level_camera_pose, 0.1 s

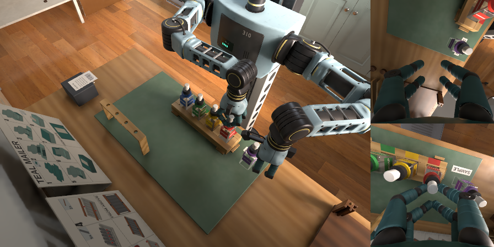R 163 678 477, 1 100 -2, 86 -2 -51, 13, tips 18 -14 130, 19 15 131, -19 5 127, -19 -5 127. L 236 633 288, 1 100 0, 42 -1 91, 30, tips 19 24 131, 19 -23 131, -19 -23 131, -19 23 131. Base. Camera 1659, 0 83 56, 100 -1 0
R541669369501600498586498449013t500500500i500500500m500500500r500500500 L559658322501600500542499591030t500500500i500500500m500500500r500500500 B500500500

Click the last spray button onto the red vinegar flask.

R541671369501600498586498449000t500516493i500474487m500486492r500514492 L559658322501600500542500591031r500499500
